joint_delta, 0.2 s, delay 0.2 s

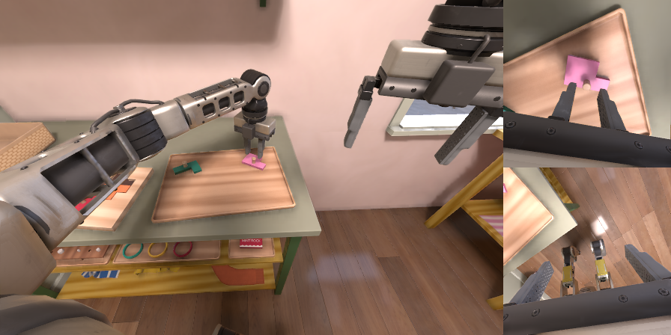R joints 119 32 -92 101 -63 98 -109, 391 -99 1093, 0 0 -100, 0 -100 0, 110. L joints 77 21 -71 58 72 -95 24, 577 169 879, 0 0 -100, -17 -98 0, 34. Torso joints 373. Base. Camera 119 26 1252, 70 23 -68, 31 -95 0

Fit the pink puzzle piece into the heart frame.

L476496496489487526494500
